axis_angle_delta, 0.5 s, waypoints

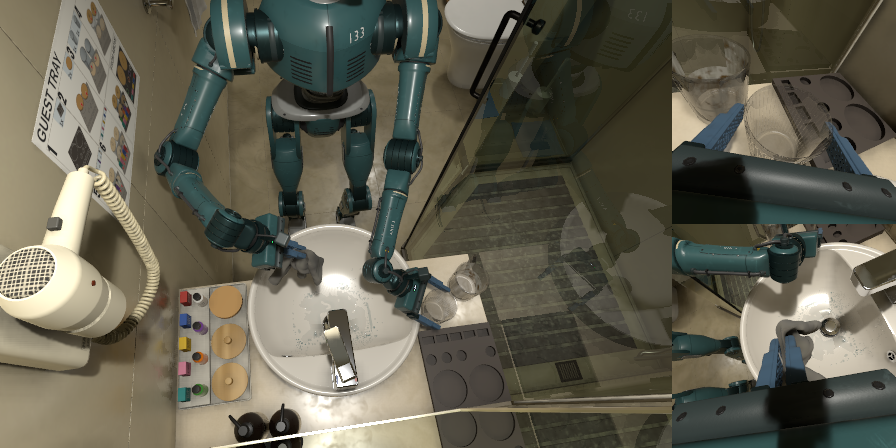R 521 -112 1045, 2 65 -76, 99 -13 -8, 6. L 651 236 873, 43 78 -45, 88 -47 2, 95. Base. Camera 854 -99 1912, -41 8 -91, 13 99 3

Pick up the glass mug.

right position: 0.0 0.1 0.0; rotation: 0.38 0.71 0.59 0.3; gripper: 0.2
left position: -0.6 0.7 6.6; rotation: -0.70 0.56 -0.45 9.5
base: -0.1 0.0 0.0
